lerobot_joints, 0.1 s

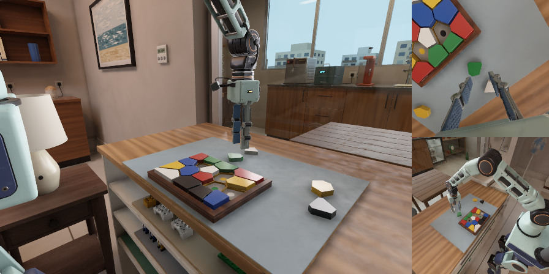R joints -14 55 -9 80 10 46 26, 606 88 70, -1 0 -100, 41 91 0, 49. Torso joints 416. Base. Camera 105 -328 271, 62 73 -29, 76 -66 -2
{"j1.pos": -14.1, "j2.pos": 54.8, "j3.pos": -8.7, "j4.pos": 80.4, "j5.pos": 10.0, "j6.pos": 46.0, "j7.pos": 26.4, "grip.pos": 35, "t1.pos": 416.3, "forward.pos": 0.0, "left.pos": 0.0, "turn_left.pos": 0.0}

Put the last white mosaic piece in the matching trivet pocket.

{"j1.pos": -15.1, "j2.pos": 60.3, "j3.pos": -12.1, "j4.pos": 69.8, "j5.pos": 13.7, "j6.pos": 50.7, "j7.pos": 39.2, "grip.pos": 35, "t1.pos": 416.3, "forward.pos": -0.1, "left.pos": 0.0, "turn_left.pos": 0.0}
